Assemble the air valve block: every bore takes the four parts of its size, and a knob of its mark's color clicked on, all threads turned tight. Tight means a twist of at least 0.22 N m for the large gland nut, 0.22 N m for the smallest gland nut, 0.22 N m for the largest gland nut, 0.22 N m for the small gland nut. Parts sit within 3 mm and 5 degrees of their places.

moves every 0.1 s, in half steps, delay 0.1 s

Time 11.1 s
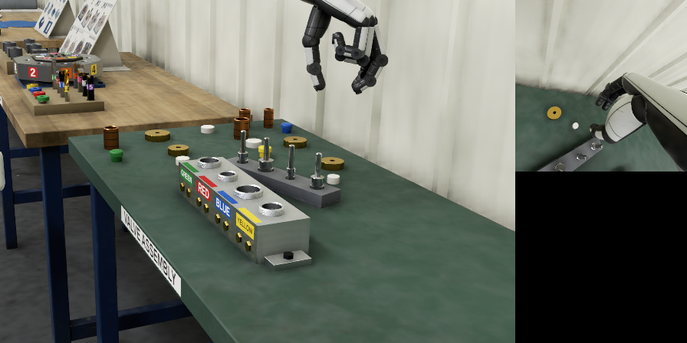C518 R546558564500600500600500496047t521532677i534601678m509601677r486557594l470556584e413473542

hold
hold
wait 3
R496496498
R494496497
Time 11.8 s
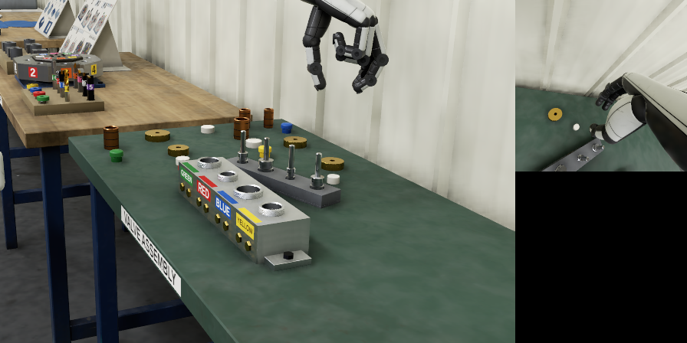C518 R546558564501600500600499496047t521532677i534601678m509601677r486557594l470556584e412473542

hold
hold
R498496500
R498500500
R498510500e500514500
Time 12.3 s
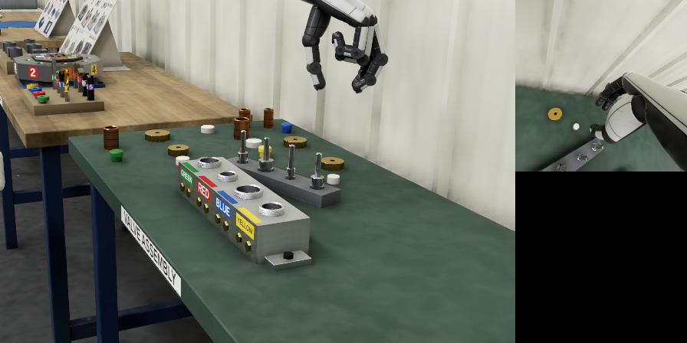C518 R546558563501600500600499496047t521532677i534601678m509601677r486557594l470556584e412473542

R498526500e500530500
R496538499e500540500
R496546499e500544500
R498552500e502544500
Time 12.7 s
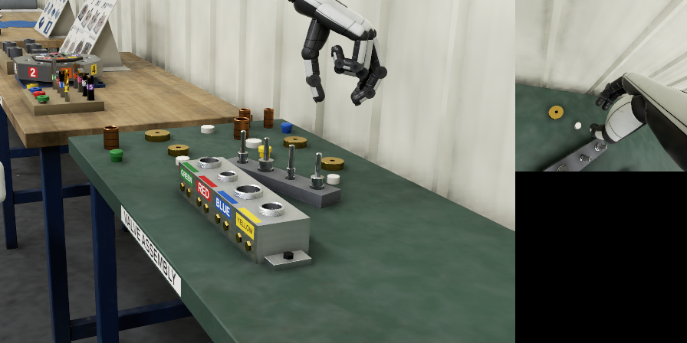C518 R546566563501600500600499496047t521532677i534601678m509601677r486557594l470556584e412480542

R498544500e502542500
R498536500e500540500
R496534499e498540500
R496538499e500542500
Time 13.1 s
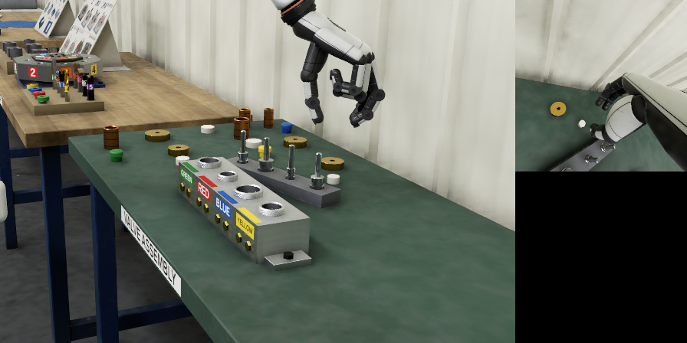C518 R546576563501600500600499496047t521532677i534601678m509601677r486557594l470556584e412490542

R498540500e500542500
R498538500e500542500
R498538500e500542500
R498538500e500542500
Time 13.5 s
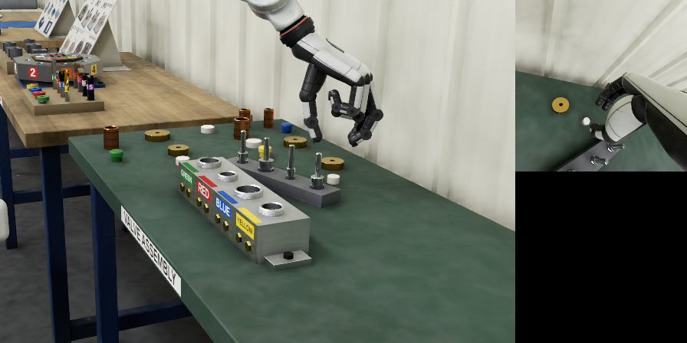C518 R546586564501600500600499496047t521532677i534601678m509601677r486557594l470556584e412499542

R496540499e500542500
R496534499e498540500
R498526500e498540500
R498510500e498524500
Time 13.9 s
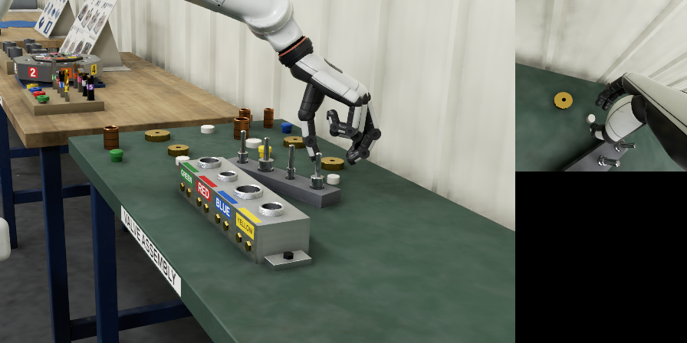C518 R546593564501600500600499496047t521532677i534601678m509601677r486557594l470556584e412508542

hold
hold
hold
hold
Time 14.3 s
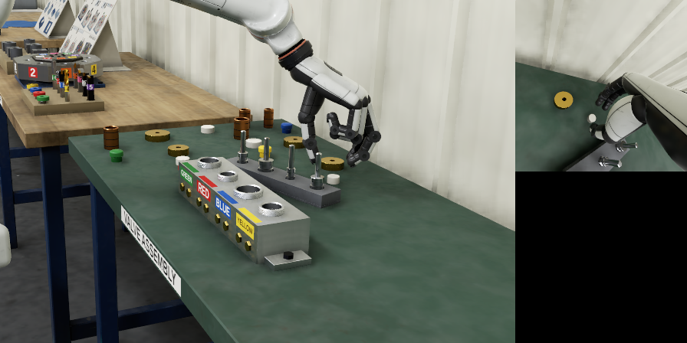C518 R546593564501600500600499496047t521532677i534601678m509601677r486557594l470556584e412509542

hold
R498502500
R498506500
R498510500
R498510500
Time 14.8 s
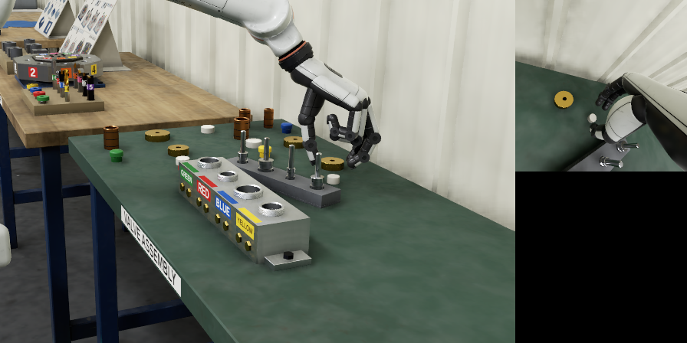C518 R546595564501600500600499496047t521532677i534601678m509601677r486557594l470556584e412509542

R498510500
R498508500
R498508500498500500500
R496510499
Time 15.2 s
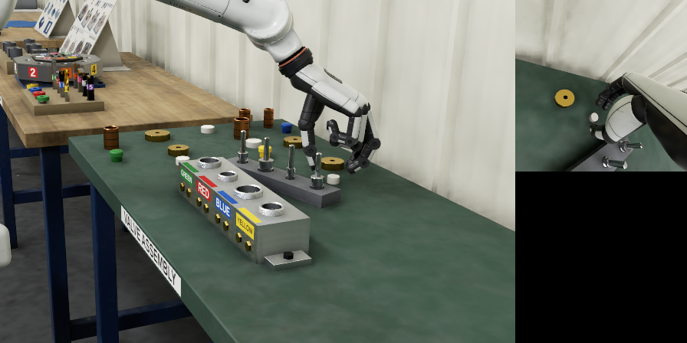C518 R546597564501600500600499496047t521532677i534601678m509601677r486557594l470556584e413509542

R496510499
R498508500
R498508500
R498510500
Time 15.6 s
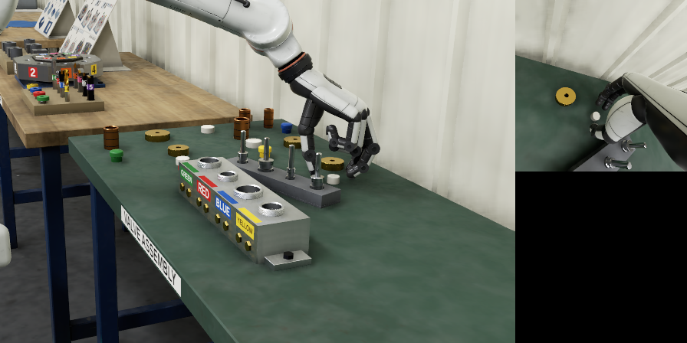C518 R546599564501600500600499496047t521532677i534601678m509601677r486557594l470556584e413510542

R496510499
R496508499
R498508500
R498508500
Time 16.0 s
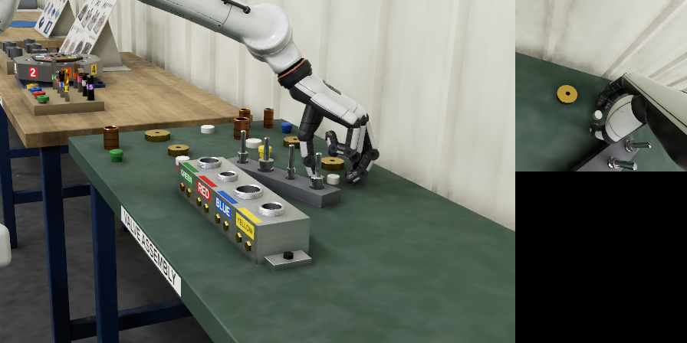C518 R546602564501600500600499496048t521532677i534601678m509601677r486557594l470556584e414510542

R498498500
hold
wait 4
R498496498t500504500i500498500m500498500
R498496498502500498500t500505500i500497500m500496500
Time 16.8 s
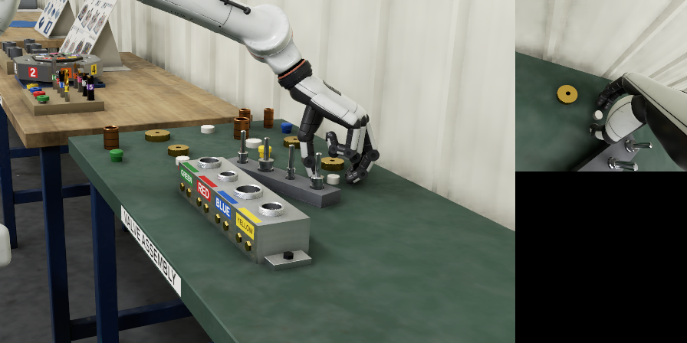C518 R546602564500600500600500496047t521532677i534601678m509600677r486557594l470556584e414510542

Rt500505500i500497500
Rt500504500i500497500m500496500
Rt500504500i500497500m500496500
Rt500504500i500497500m500496500
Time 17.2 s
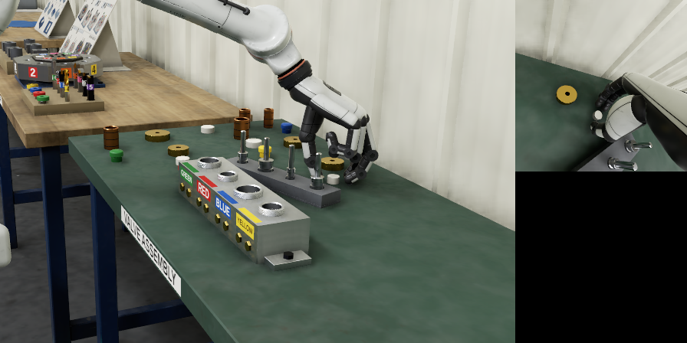C518 R546602564501600501600499496037t522538677i534596678m509595677r486557594l470556584e414510542

Rt500504500i500497500m500496500
Rt500504500i500497500m500496500
Rt500504500i500497500m500496500
Rt500504500i500497500m500496500
